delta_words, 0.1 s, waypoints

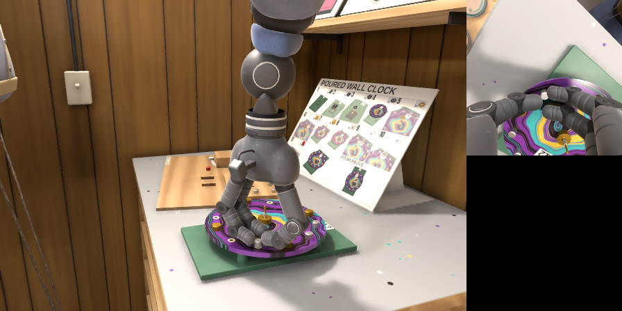R 44 289 526, -2 100 2, -80 -3 60, 2, tips 0 -14 159, 15 13 161, -15 8 159. Camera 337, 0 27 96, 100 0 0

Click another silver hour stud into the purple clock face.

R down 7 ccw 1 close 2t500509495i500490495m500495497
